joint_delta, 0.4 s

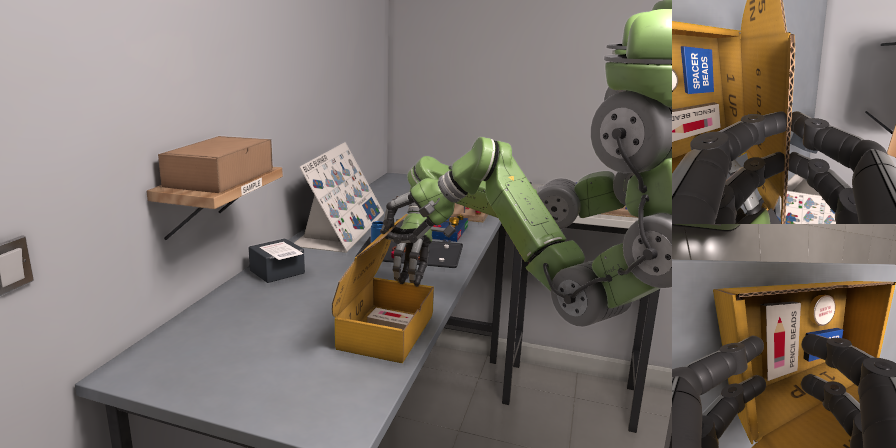R joints 6 -10 64 48 80 -129 -42, 511 -107 960, 1 54 -84, 0 84 54, 29, tips 18 -23 147, 18 22 147, -18 22 146, -18 -24 147. L joints -38 -24 58 96 6 -106 -118, 515 4 1110, 76 -1 -65, 65 1 76, 0, tips 18 9 146, 18 -3 144, -18 -4 144, -18 9 145. Torso joints 790. Base. Camera 140 1155 1525, 38 -87 -31, -92 -40 -2

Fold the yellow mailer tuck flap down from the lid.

R501502493496498502497509t500491502i500499499m500500501r500492502 L478481334528208845496500t500477487i500529481m500529481r500470482 T499 B500500500
